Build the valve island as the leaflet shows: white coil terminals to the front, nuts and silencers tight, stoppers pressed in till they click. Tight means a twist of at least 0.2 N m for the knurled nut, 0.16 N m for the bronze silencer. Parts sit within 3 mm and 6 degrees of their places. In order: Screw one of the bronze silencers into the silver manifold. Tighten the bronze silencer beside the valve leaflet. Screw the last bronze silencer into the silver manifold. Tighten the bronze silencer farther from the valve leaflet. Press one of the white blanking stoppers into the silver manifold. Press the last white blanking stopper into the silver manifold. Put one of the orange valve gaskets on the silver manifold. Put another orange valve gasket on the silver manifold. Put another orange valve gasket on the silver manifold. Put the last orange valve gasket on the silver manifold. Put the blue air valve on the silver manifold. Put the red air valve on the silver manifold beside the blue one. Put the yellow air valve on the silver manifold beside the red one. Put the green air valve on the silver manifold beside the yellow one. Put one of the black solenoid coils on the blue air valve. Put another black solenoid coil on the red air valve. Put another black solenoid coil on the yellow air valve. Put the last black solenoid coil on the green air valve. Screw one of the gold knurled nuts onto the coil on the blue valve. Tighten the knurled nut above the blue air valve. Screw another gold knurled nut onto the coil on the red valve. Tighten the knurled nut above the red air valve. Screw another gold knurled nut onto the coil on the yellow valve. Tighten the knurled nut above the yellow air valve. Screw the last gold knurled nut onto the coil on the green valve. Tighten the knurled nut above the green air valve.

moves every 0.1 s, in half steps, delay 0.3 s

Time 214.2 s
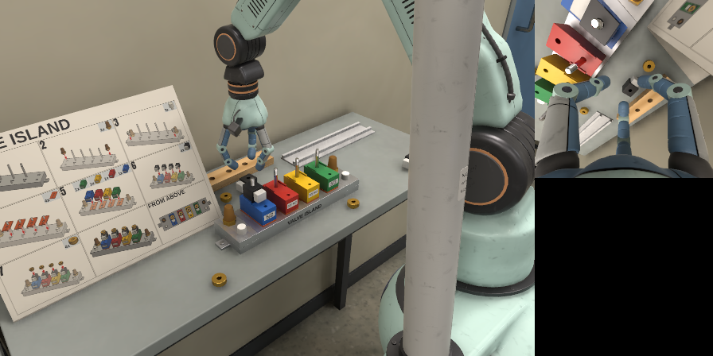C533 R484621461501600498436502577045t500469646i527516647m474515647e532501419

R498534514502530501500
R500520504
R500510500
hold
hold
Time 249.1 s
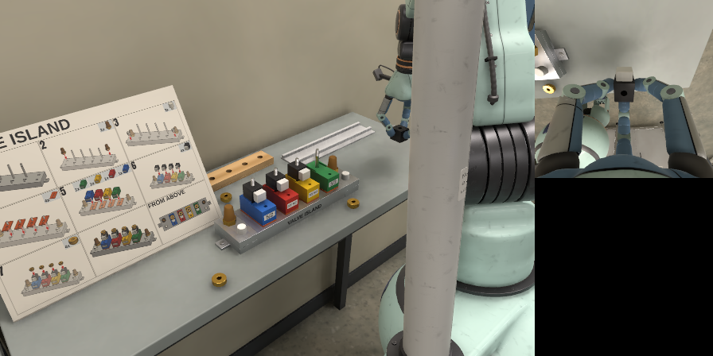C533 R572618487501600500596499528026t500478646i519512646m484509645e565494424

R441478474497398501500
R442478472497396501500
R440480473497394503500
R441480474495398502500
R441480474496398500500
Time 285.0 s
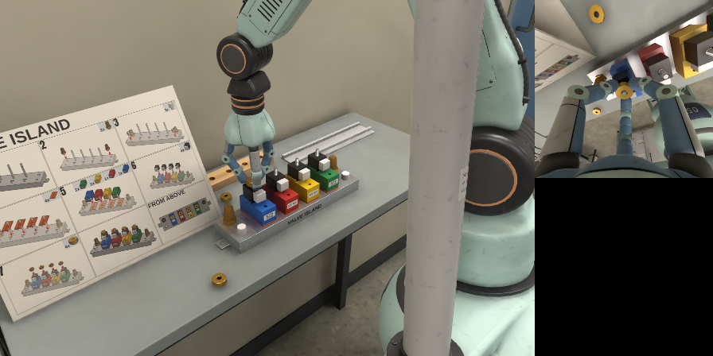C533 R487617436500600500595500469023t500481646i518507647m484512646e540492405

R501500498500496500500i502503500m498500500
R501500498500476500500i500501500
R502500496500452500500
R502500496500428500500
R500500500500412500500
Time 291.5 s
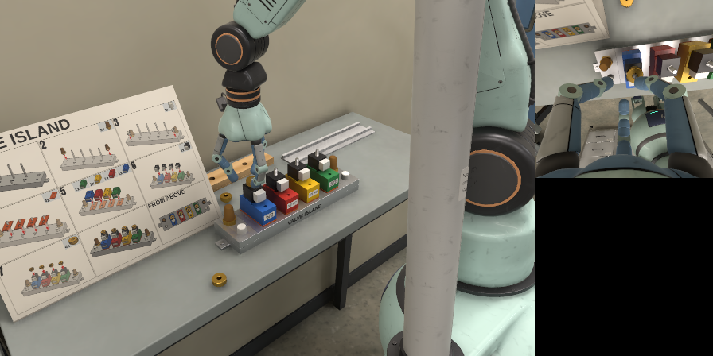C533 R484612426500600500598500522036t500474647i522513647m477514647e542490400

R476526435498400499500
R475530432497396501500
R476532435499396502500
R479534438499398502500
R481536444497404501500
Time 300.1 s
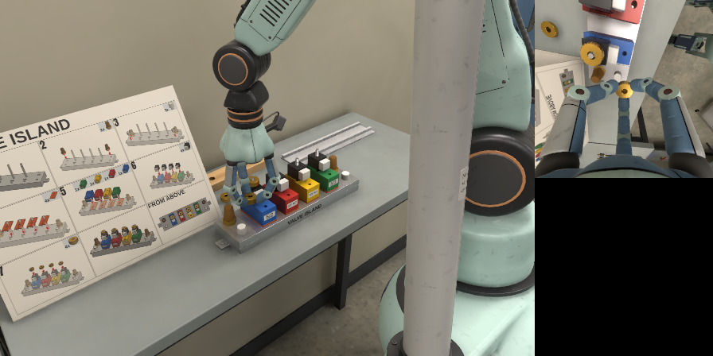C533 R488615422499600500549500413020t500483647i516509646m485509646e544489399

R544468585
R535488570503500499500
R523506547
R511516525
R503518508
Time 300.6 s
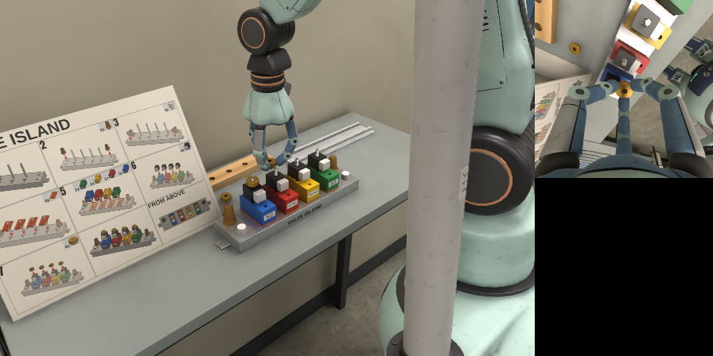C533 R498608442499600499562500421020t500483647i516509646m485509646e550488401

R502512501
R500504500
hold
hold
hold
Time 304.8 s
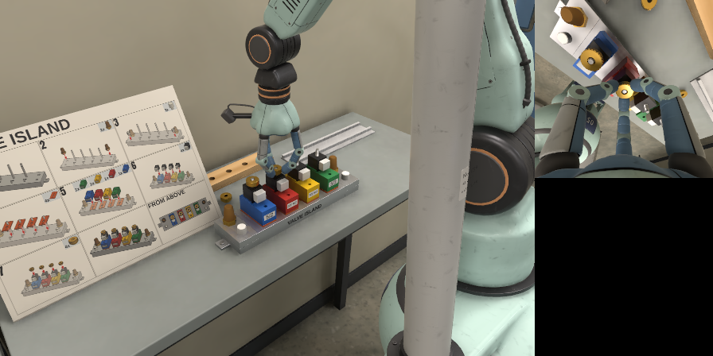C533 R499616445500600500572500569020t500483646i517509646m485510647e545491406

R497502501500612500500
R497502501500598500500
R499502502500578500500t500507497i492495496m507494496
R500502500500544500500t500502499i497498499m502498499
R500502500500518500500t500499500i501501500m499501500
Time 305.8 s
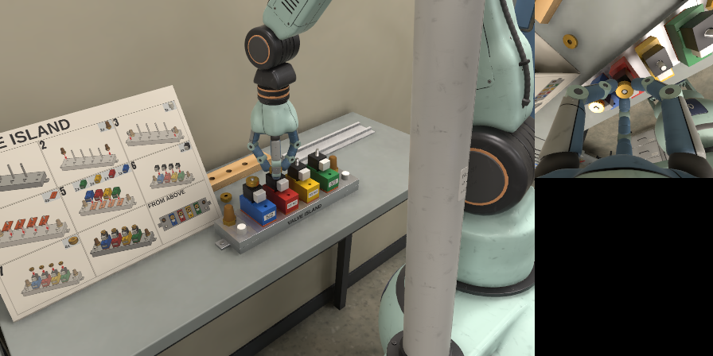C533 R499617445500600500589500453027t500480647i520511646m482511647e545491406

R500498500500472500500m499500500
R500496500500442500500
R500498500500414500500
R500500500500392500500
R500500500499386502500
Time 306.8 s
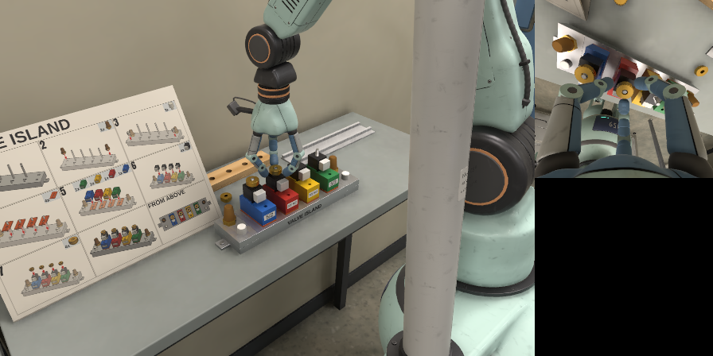C533 R499616445500600500569500572035t500475647i522513646m478513647e545491406

R500500500500386500500
R500500500500386500500
R500500500500384500500
R500500500500386500500
R500500500500386500500
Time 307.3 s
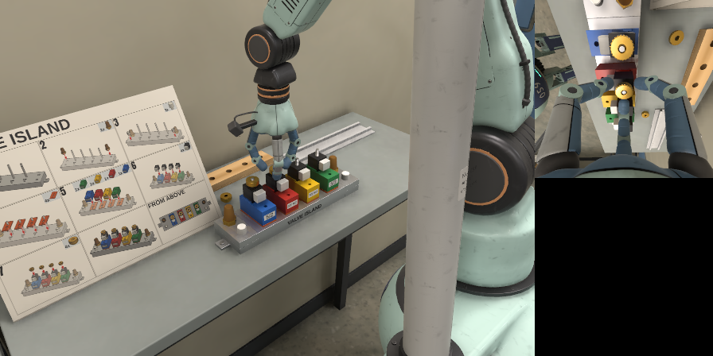C533 R499616445500600500466500594035t500475647i522513646m478513647e545491406

R500500500500386500500
R500500500500384500500
R500500500500386500500
R500500500500382500500
R500500500500384500500
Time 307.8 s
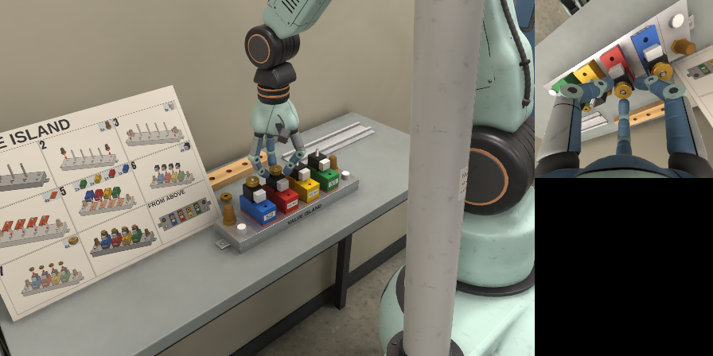C533 R499616445500600500401500513035t500475647i522513646m478513647e545491406

R500500500500384500500
R500500500500384500500
R500500500502386501500
R500500500502382501500
R500500500500384500500
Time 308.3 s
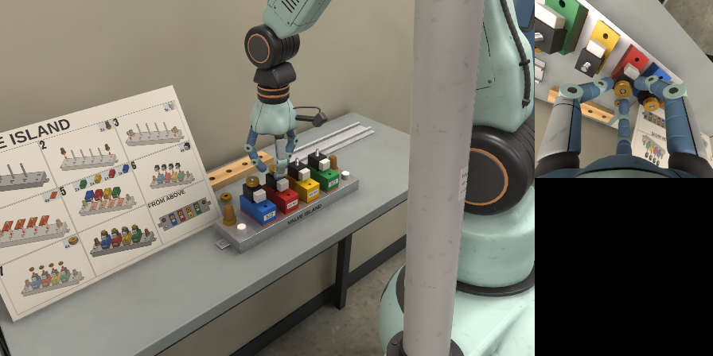C533 R499616445500600500444500417035t500475647i522513646m478513647e545491406

R500500500500386500500
R500500500500406500500
R500500500500426500500t500505500i496498500m505497500
R500500500500456500500
R500500500500484500500t500505500i496498500m505497500
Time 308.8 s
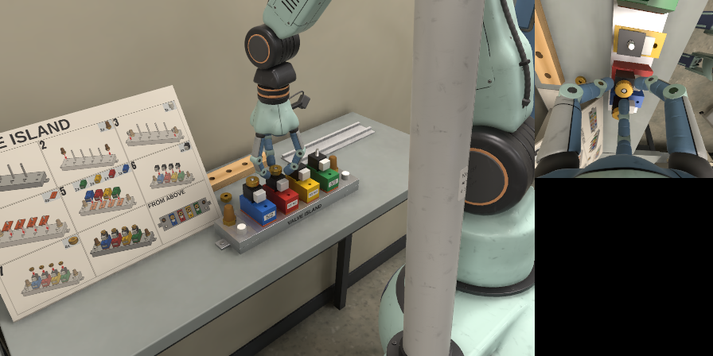C533 R499616445500600500544500410035t500475647i522513646m478513647e545491406

Rt500505500i496497500m505497500
Rt500505500i496497500m505497500
Rt500500499i500500499m505497500
Rt500503498i497498498m503498498
R500502500500504500500t500507497i492495496m507495495
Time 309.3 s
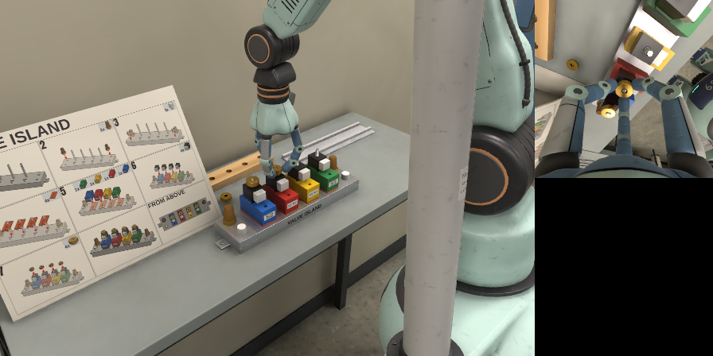C533 R499616445500600500562500421022t500481647i518511647m485509647e545491406

R500502500500530500500t500509497i489494496m509495495
R500500500500560500500i490494496
R500500500500586500500m508494496
R500500500500606500500i490495495m509493495
R500500500500616500500t500509496i488495495
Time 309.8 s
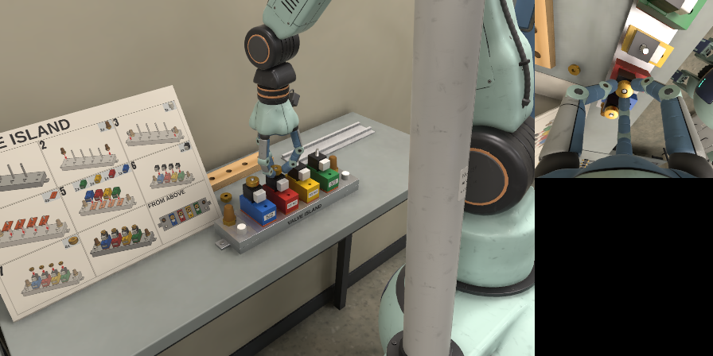C533 R499616445500600500542500409020t500482647i517510647m486509647e545491406

R500500500500616500500t500510496i487494494m511492494
R501500498500616500500t500511495m512492493
R501500498498616499500
R501500498498614499500
R499500497500614500500
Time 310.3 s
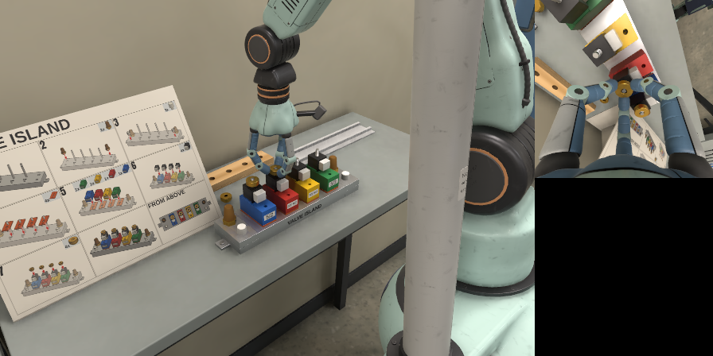C533 R499616445500600500440500420020t500482647i517509646m486508647e545491406

R499500497500616500500
R499500497500616500500
R499500497500616500500
R499500497499618502500
R499500497499616502500
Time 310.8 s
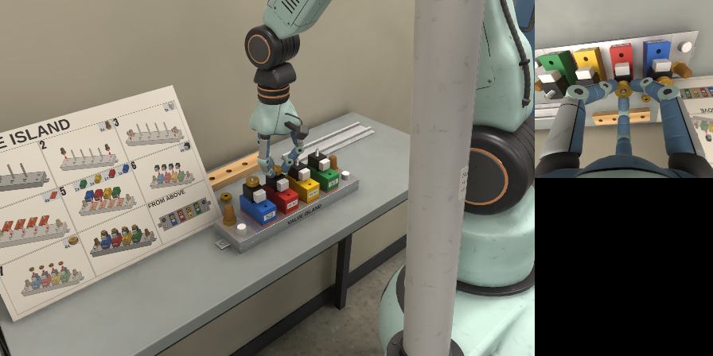C533 R499617445500600500401500516020t500482647i516509646m485508647e545491406

R498500499498616499500
R496500498498616499500
R496500498500618500500
R498500499500614500500
R498500499500616500500i490492495
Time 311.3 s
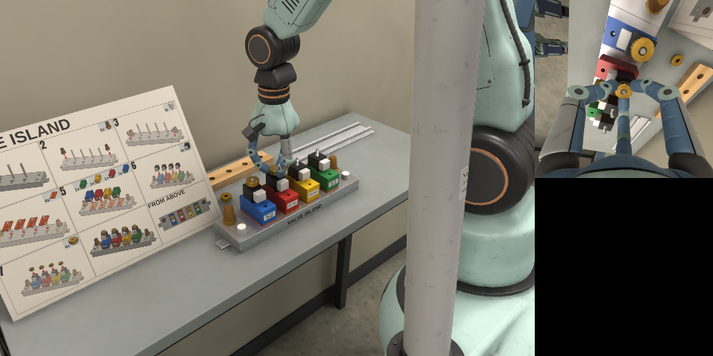C533 R499617445500600500471500596020t500482646i515510646m485509647e545491407

R498500499500618500500
R496500498500618500500
R496500498500616500500
R498500499500614500500
R498500499500614500500t500509496i488493494m513490493
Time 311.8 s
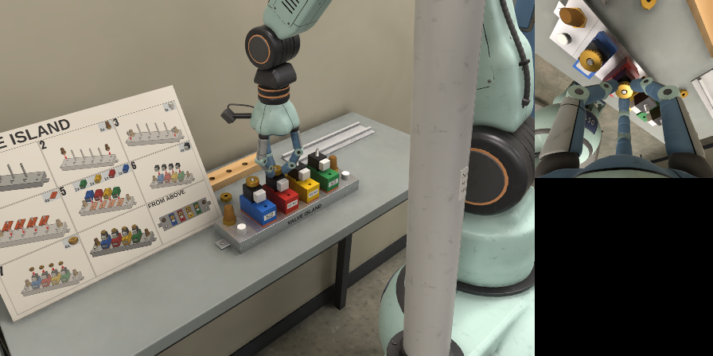C533 R499617445500600500573500568020t500483646i517510646m485509647e545491407

R498500499500612500500
R497500501500596500500
R497500501500576500500t500507497i490495496m509492495
R498500499500544500500t500502499i497498499m503497499
R498500499500516500500t500499500i501500500m499501500
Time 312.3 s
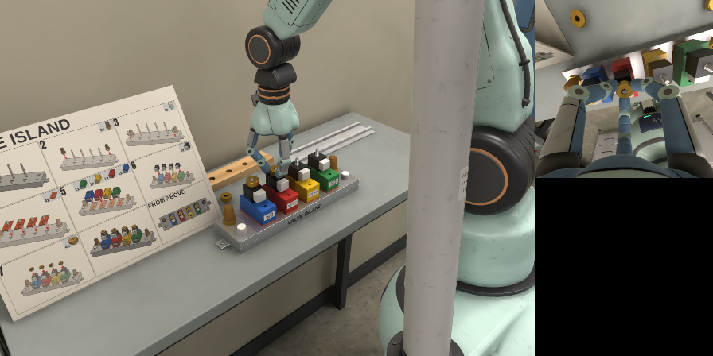C533 R499617445500600500596500472020t500483646i517510647m486509647e545491406

Rt500497500i502502500m497502500
Rt500495500i504503500m495502500
Rt500494500i504503500m493503500
Rt500496500m495502500
R502500501500498500500i500500499m497501500
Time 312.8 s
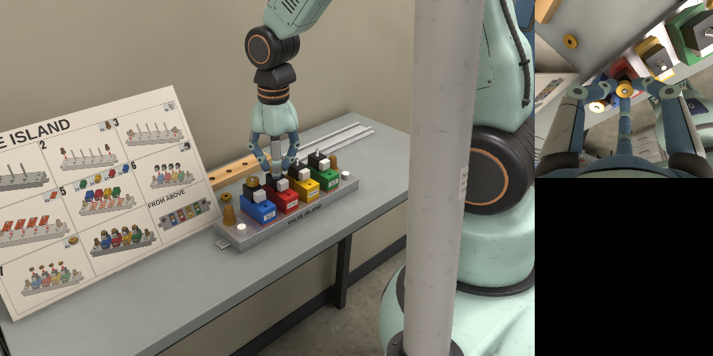C533 R499617445500600500588500453027t500479647i520511647m483511647e545491406

R502500501500476500500
R500500500500448500500
R500500500502420501500
R500500500502396501500
R500500500500386500500
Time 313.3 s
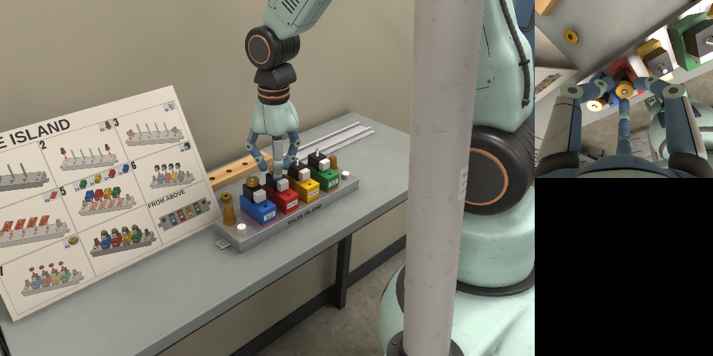C533 R499617445500600500596500471034t500475647i522512646m479513647e545491407

R500500500500384500500
R500500500500384500500
R500500500500386500500
R500500500500384500500
R500500500500386500500
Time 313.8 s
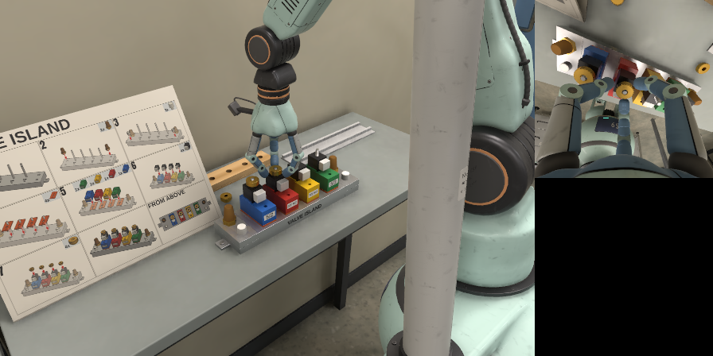C533 R499617445500600500572500569034t500475647i522512646m479513647e545491406

R500500500500384500500
R499500502500386500500
R499500502500386500500
R500500500500384500500
R500500500500382500500
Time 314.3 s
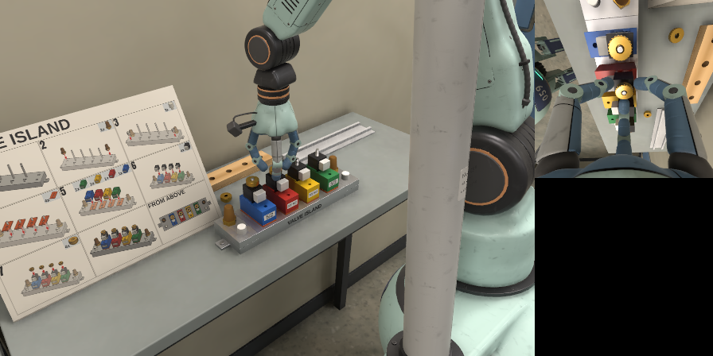C533 R499617445500600500471500596034t500475647i522512646m479513647e545491406

R500500500500384500500
R500500500500386500500
R500500500500386500500
R500500500500386500500
R500500500500384500500
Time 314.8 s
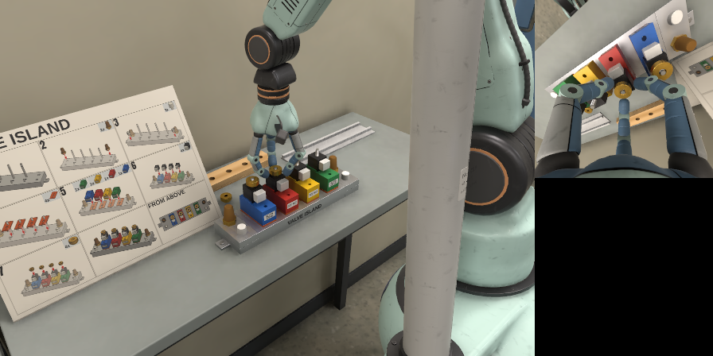C533 R499617445500600500401500515034t500475647i522512646m479513647e545491406

R500500500500384500500
R500500500500384500500
R500500500502384501500
R500500500502386501500
R501500498500386500500
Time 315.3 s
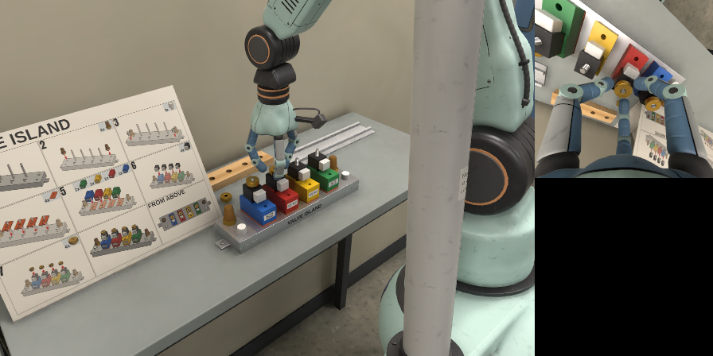C533 R499617445500600500442500419034t500475647i522512646m479513647e545491407

R500500500500384500500
R500500500500400500500
R500500500500422500500t500503500i498499500m504497499
R500500500500452500500t500505500i497498500m505497499
R500500500500478500500t500505500i497498501m505497500
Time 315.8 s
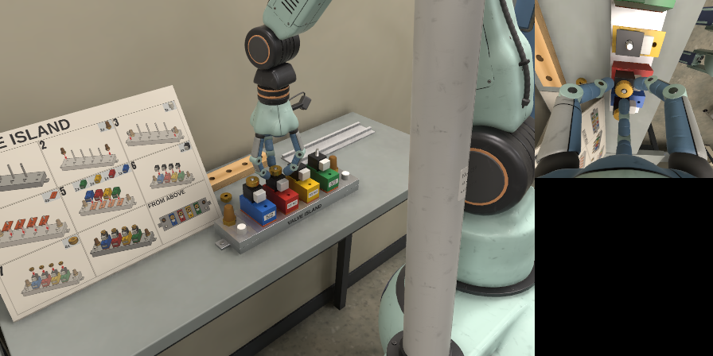C533 R499617445500600500542500409034t500475647i522512646m479513647e545491406

Rt500505500i496498500m504497500
Rt500505500i496498500m504497500
Rt500501500i495497500m504497500
Rt500502499i498499499m502499499
R500500500500502500500t500506497i493496496m506496496
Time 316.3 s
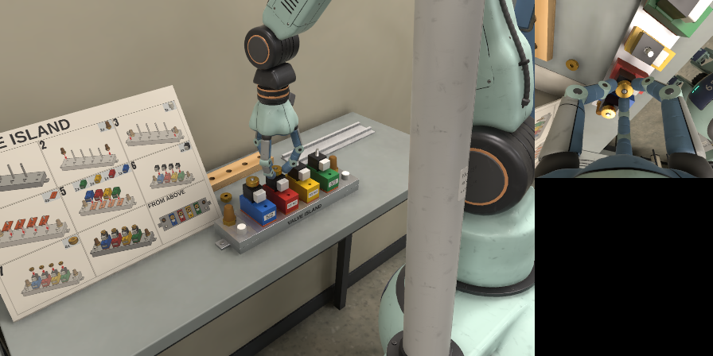C533 R499617445500600500562500421022t500481647i518510647m485509647e545491406

R500502500500524500500t500510496i489494494m511494494
R500500500500554500500t500511495i487493493m512493493
R500500500500582500500
R500500500500604500500m511494494
R501500498500612500500
R501500498500616500500
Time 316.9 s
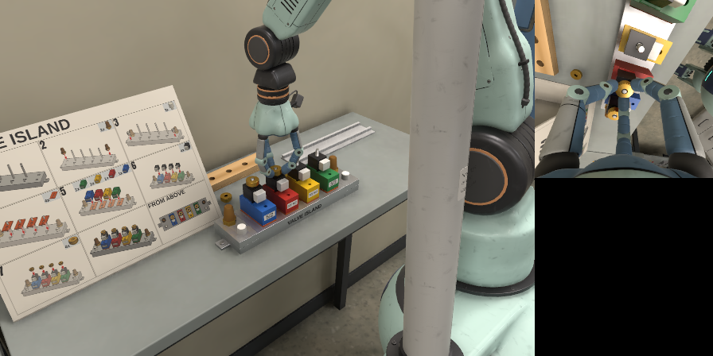C533 R499617445500600500528500404019t500482646i517509646m486508646e545491407

R501500498500614500500
R501500498498616499500
R499500497498614499500
R499500497500616500500
R499498497500618500500
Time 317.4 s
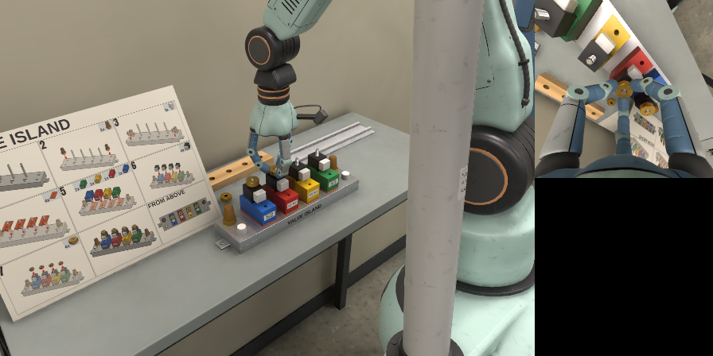C533 R499617445500600500427500431019t500482646i516509646m485507646e545491407

R499500497500614500500i489494495
R499500497500616500500
R497498497499614502500
R497500497499614502500
R497500497500618500500i491493495m513496494
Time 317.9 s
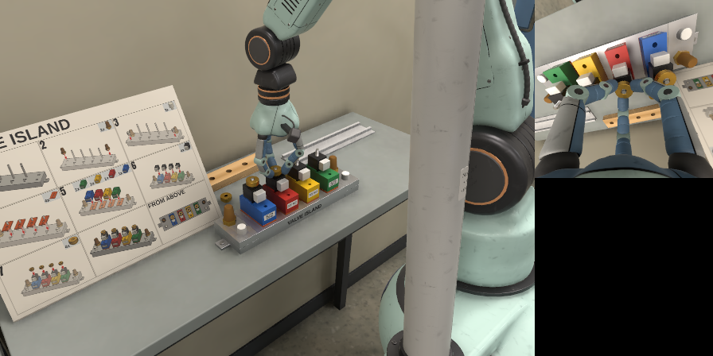C533 R499617445500600500406500535019t500482646i516509646m485507646e545491407

R496500498500616500500
R496500498499616502500
R496500498499614502500
R496500500500616500500i490492494m513494494
R496500500500616500500
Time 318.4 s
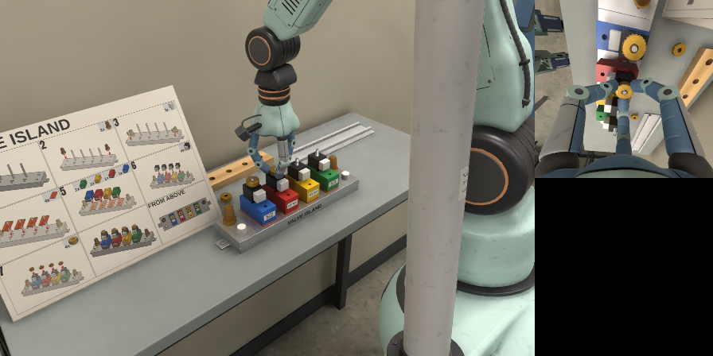C533 R500617445500600500489500599019t500483646i516510646m485509646e545491406

R496500500500616500500
R497498501500616500500
R497500501500618500500
R497500501500616500500
R497498501500616500500
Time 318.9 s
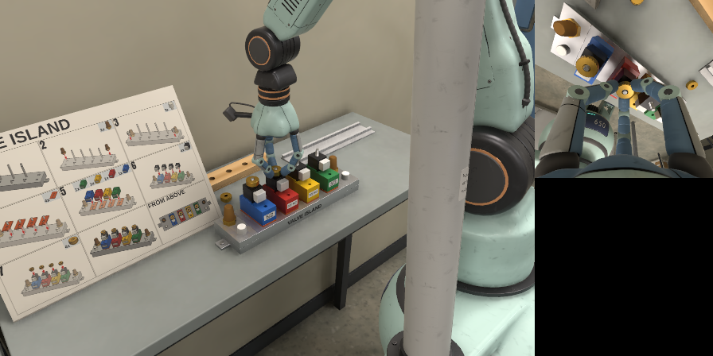C533 R499617445500600500583500555019t500483646i517510646m486509646e545491407

R499500502500602500500
R499500502500580500500t500507497i489493495m509494495
R499500502500548500500t500503499i495497498m504498498
R500500500500520500500t500499500i501500500m499500500
Rt500497500i502501500m498501500
